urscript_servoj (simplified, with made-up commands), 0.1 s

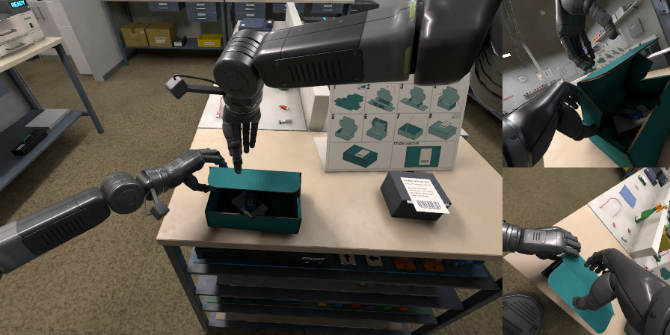R joints 122 4 -116 82 105 -62 62, 482 60 206, -26 -5 -97, 95 19 -26, 68, tips 15 5 124, 21 88 126, 4 88 125, -13 89 122, -27 87 110. L joints 46 55 -61 105 76 -10 -3, 526 120 102, 39 -54 -75, -61 45 -65, 48, tips 15 -16 125, 21 -78 125, 4 -78 125, -12 -79 122, -27 -81 109. Torso joints 334. Base. Head 3 42. Camera 83 6 551, 73 4 -68, 5 -100 0
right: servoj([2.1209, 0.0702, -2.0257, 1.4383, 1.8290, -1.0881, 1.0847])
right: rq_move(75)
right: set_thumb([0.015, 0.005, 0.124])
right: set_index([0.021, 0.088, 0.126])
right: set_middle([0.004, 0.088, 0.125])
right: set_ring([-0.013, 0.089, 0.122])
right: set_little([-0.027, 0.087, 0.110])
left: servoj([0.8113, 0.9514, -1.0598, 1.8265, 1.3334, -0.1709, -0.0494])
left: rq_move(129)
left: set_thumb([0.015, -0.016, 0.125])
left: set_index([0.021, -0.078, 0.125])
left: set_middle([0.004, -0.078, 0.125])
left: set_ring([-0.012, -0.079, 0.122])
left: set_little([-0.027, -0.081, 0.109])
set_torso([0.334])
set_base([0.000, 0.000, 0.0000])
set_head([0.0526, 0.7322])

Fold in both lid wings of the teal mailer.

right: servoj([2.1218, 0.0710, -2.0256, 1.4397, 1.8289, -1.0880, 1.0855])
right: set_little([-0.027, 0.090, 0.109])
left: servoj([0.8100, 0.9514, -1.0584, 1.8272, 1.3321, -0.1714, -0.0476])
left: rq_move(167)
left: set_index([0.020, -0.069, 0.124])
left: set_middle([0.004, -0.079, 0.125])
left: set_little([-0.027, -0.080, 0.109])
set_base([0.000, 0.000, 0.0001])
